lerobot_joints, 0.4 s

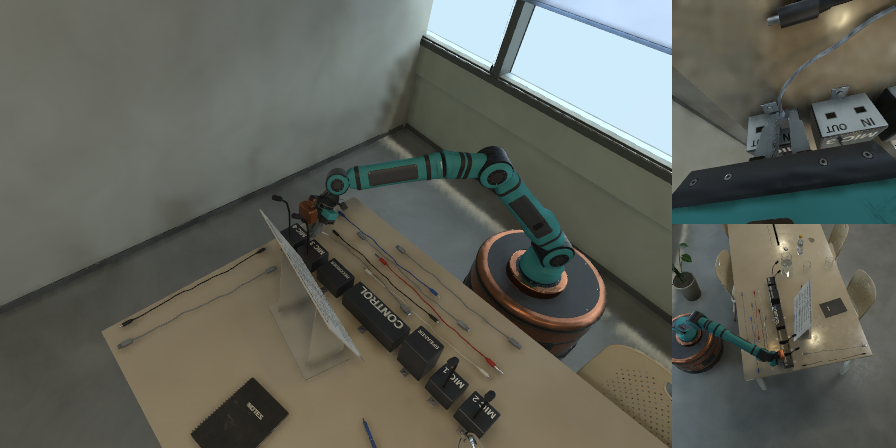R joints 30 40 63 22 55 -48, 1006 -459 790, 49 8 -87, -15 99 0, 15. Base. Camera 1573 468 1929, -42 -57 -71, -84 53 7
{"j1.pos": 29.7, "j2.pos": 39.6, "j3.pos": 63.5, "j4.pos": 22.4, "j5.pos": 54.6, "j6.pos": -47.8, "grip.pos": 13, "forward.pos": 0.0, "left.pos": 0.0, "turn_left.pos": 0.0}

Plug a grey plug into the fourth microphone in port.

{"j1.pos": 29.7, "j2.pos": 39.4, "j3.pos": 63.8, "j4.pos": 22.6, "j5.pos": 54.3, "j6.pos": -48.1, "grip.pos": 0, "forward.pos": 0.0, "left.pos": 0.0, "turn_left.pos": 0.0}
